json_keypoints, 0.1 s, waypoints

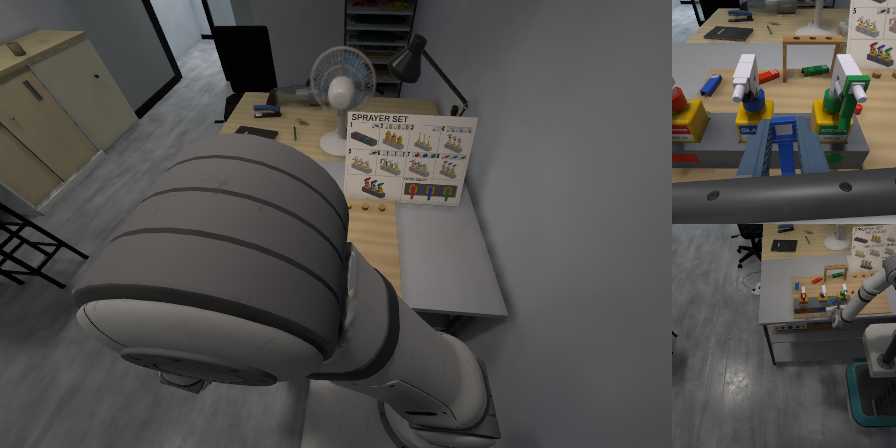R 268 389 968, 93 2 -35, 6 -100 8, 21. Base. Camera -1 158 1489, 62 7 -78, 11 -99 0
{"arm": {"points": [156.1, 385.9, 1010.1, 267.1, 409.2, 965.8, 269.5, 368.3, 969.2]}, "base": [0.0, 0.0, 0.000]}

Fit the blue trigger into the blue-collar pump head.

{"arm": {"points": [151.5, 414.8, 997.2, 267.8, 439.0, 977.5, 270.2, 419.2, 977.6]}, "base": [-0.1, 0.0, 0.000]}
